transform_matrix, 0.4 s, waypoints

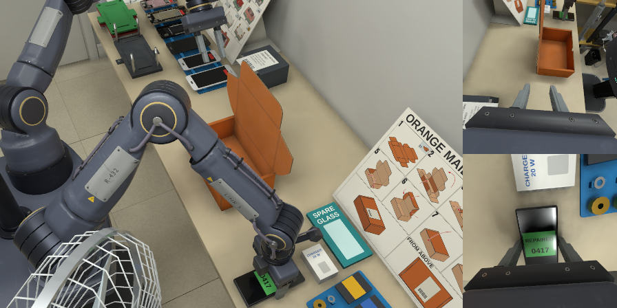R 458 -378 14, 0 0 -100, 0 -100 0, 74. L 581 188 205, 1 -63 -77, -100 -2 0, 40. Base. Camera 149 -735 977, 31 57 -76, 90 -44 3
right matrix: 1.000 -0.001 -0.004 0.458 -0.001 -1.000 0.000 -0.378 -0.004 0.000 -1.000 0.014; gripper: 0.074
left matrix: 0.017 -1.000 0.012 0.581 -0.774 -0.021 -0.632 0.188 0.633 0.002 -0.775 0.205; gripper: 0.040
base: 0.000 0.000 0.000

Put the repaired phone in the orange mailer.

right matrix: 1.000 -0.001 -0.005 0.459 -0.001 -1.000 -0.001 -0.376 -0.005 0.001 -1.000 0.033; gripper: 0.070
left matrix: 0.017 -1.000 0.012 0.581 -0.774 -0.021 -0.633 0.188 0.633 0.002 -0.774 0.205
